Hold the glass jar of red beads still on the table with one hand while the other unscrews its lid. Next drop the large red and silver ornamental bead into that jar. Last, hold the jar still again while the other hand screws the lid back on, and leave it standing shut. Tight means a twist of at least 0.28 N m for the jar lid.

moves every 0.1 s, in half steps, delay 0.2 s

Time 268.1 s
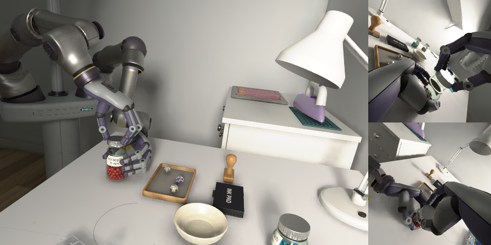C518 R462565407500600500600500498040t517525636i525580638m506583637r486576633 L462581405447520418416499554047t518482637i525419638m506417638r485415634

hold
hold
hold
hold
hold
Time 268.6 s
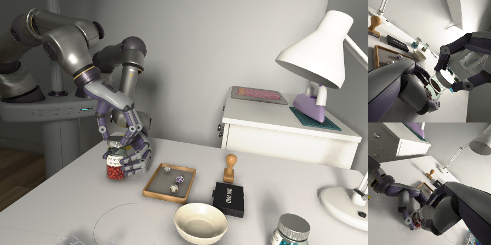C518 R462565407500600500600500498040t517525636i525580638m505583637r486576633 L462581405447520418416499554047t517482637i525419638m506417638r485415634

hold
hold
Rt502533489
hold
hold
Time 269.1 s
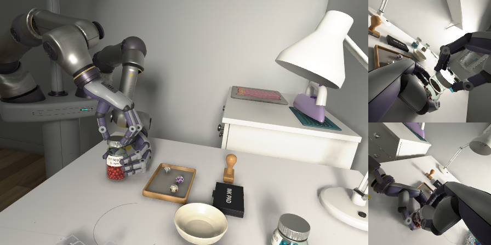C518 R462565407500600500600500498040t517525636i525580638m506583637r486576633 L462581405447520418416499554047t517482637i525419638m506417638r485415634

hold
hold
hold
hold
hold
